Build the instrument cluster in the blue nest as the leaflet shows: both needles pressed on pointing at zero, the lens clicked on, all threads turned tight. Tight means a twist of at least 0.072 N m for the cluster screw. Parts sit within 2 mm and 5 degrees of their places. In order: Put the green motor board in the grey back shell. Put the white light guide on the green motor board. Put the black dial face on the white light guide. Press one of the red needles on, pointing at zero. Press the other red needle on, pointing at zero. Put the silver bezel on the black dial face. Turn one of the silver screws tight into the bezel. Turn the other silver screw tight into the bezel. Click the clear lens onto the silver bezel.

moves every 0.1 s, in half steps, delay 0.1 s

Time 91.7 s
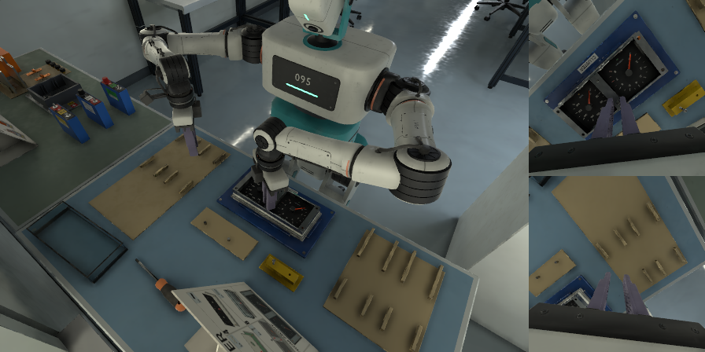C549 R445658411500600500485500599028e414606478 L502675372500600500546500411014e564593331

L500500500500384500500
L498500501500384500500e498484504
L500500500500384500500
L500500500500384500500
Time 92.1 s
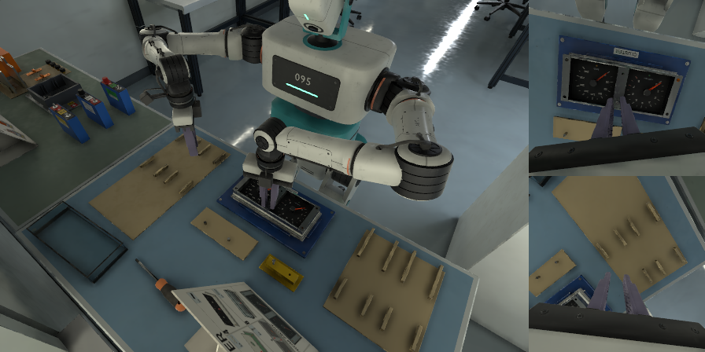C549 R445658411500600500485500599028e414606478 L502675372500600500598500480014e564591331

L500500500500384500500
L500498500500388500485
L500500500500424500500
hold
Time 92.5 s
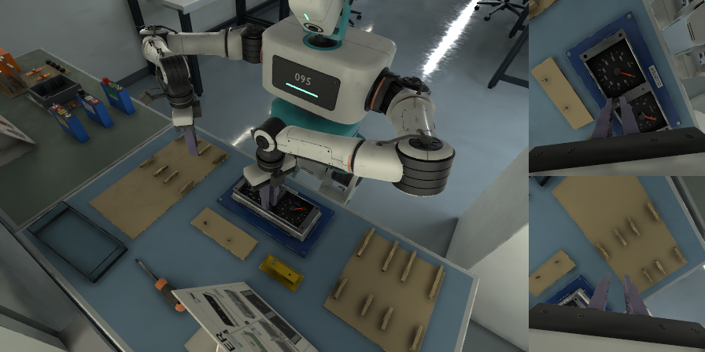C549 R445658411500600500485500599028e414606478 L502674372500600500580500560014e564589332

L500500500500496500500
hold
hold
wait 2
L500500500500550500500
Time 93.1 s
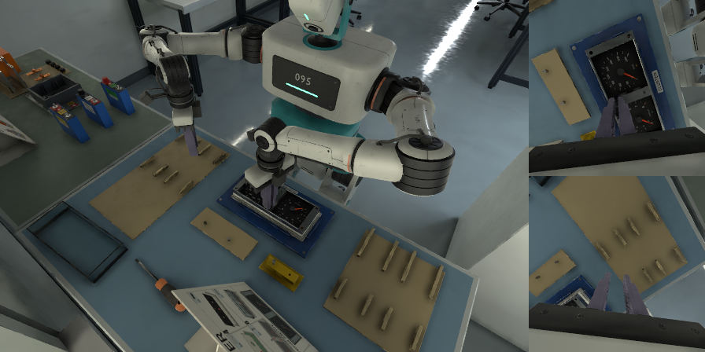C549 R445658411500600500485500599028e414606478 L502675372500600500577500564008e564589332

L500500500500600500500e499506498
L500500500500614500500
L500500500500614500500
L497498499500616500500
